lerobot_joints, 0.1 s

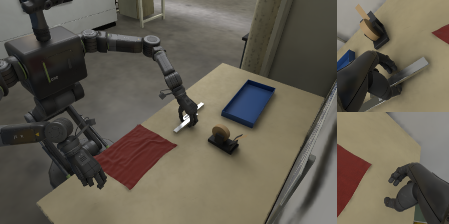R joints 89 46 -83 92 57 -67 51, 612 -227 884, 0 0 -100, 100 0 0, 36, tips 15 21 125, 24 72 125, 6 72 125, -10 40 66, -21 39 60. L joints 87 46 -91 78 63 -51 40, 648 286 817, -1 0 -100, -100 3 1, 37, tips 15 -21 124, 24 -73 126, 6 -74 126, -10 -40 66, -21 -39 59. Torso joints 224. Base. Camera 1103 -429 1592, -48 60 -64, 78 63 0
{"right_j1.pos": 89.1, "right_j2.pos": 46.1, "right_j3.pos": -83.2, "right_j4.pos": 92.5, "right_j5.pos": 56.9, "right_j6.pos": -67.0, "right_j7.pos": 51.4, "right_grip.pos": 38, "right_thumb_x.pos": 14.5, "right_thumb_y.pos": 21.1, "right_thumb_z.pos": 124.7, "right_index_x.pos": 23.8, "right_index_y.pos": 71.9, "right_index_z.pos": 125.1, "right_middle_x.pos": 6.3, "right_middle_y.pos": 72.5, "right_middle_z.pos": 125.2, "right_ring_x.pos": -9.8, "right_ring_y.pos": 40.0, "right_ring_z.pos": 66.0, "right_little_x.pos": -21.5, "right_little_y.pos": 38.7, "right_little_z.pos": 59.6, "left_j1.pos": 87.0, "left_j2.pos": 46.1, "left_j3.pos": -90.7, "left_j4.pos": 77.6, "left_j5.pos": 62.9, "left_j6.pos": -50.9, "left_j7.pos": 39.6, "left_grip.pos": 39, "left_thumb_x.pos": 15.3, "left_thumb_y.pos": -20.8, "left_thumb_z.pos": 124.4, "left_index_x.pos": 24.2, "left_index_y.pos": -72.9, "left_index_z.pos": 125.7, "left_middle_x.pos": 6.2, "left_middle_y.pos": -73.6, "left_middle_z.pos": 125.6, "left_ring_x.pos": -9.8, "left_ring_y.pos": -40.4, "left_ring_z.pos": 66.0, "left_little_x.pos": -21.5, "left_little_y.pos": -38.6, "left_little_z.pos": 59.4, "t1.pos": 224.0, "forward.pos": 0.0, "left.pos": 0.0, "turn_left.pos": 0.0}

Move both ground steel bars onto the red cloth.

{"right_j1.pos": 89.1, "right_j2.pos": 46.1, "right_j3.pos": -83.2, "right_j4.pos": 92.5, "right_j5.pos": 56.9, "right_j6.pos": -67.0, "right_j7.pos": 51.4, "right_grip.pos": 38, "right_thumb_x.pos": 14.6, "right_thumb_y.pos": 21.1, "right_thumb_z.pos": 124.8, "right_index_x.pos": 23.8, "right_index_y.pos": 72.0, "right_index_z.pos": 125.0, "right_middle_x.pos": 6.3, "right_middle_y.pos": 72.5, "right_middle_z.pos": 125.3, "right_ring_x.pos": -9.8, "right_ring_y.pos": 40.0, "right_ring_z.pos": 65.9, "right_little_x.pos": -21.4, "right_little_y.pos": 39.2, "right_little_z.pos": 59.4, "left_j1.pos": 86.8, "left_j2.pos": 46.7, "left_j3.pos": -90.5, "left_j4.pos": 77.4, "left_j5.pos": 63.3, "left_j6.pos": -50.7, "left_j7.pos": 38.6, "left_grip.pos": 39, "left_thumb_x.pos": 14.1, "left_thumb_y.pos": -20.9, "left_thumb_z.pos": 124.3, "left_index_x.pos": 24.3, "left_index_y.pos": -73.1, "left_index_z.pos": 125.7, "left_middle_x.pos": 6.2, "left_middle_y.pos": -72.9, "left_middle_z.pos": 125.3, "left_ring_x.pos": -9.8, "left_ring_y.pos": -40.3, "left_ring_z.pos": 65.9, "left_little_x.pos": -21.0, "left_little_y.pos": -38.8, "left_little_z.pos": 58.5, "t1.pos": 224.0, "forward.pos": 0.0, "left.pos": 0.1, "turn_left.pos": 0.0}
